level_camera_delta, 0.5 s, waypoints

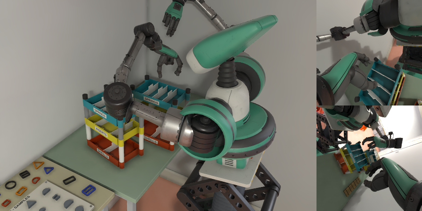R 75 545 1512, -32 95 -2, -11 -6 -99, 16, tips 15 31 124, 24 63 126, 6 62 126, -10 41 66, -22 39 60. L 66 630 1250, 1 100 0, -93 1 -37, 60, tips 15 -9 125, 24 -84 125, 7 -84 125, -10 -41 65, -21 -39 59. Base. Camera 978, 2 53 84, 100 -3 0

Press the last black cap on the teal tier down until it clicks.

R500500500500500500501t500500500i500500500m500500500r500500500l500500500 L483491496499500500499t500499500i500500500m500500500r500500500l500500500 B500500500
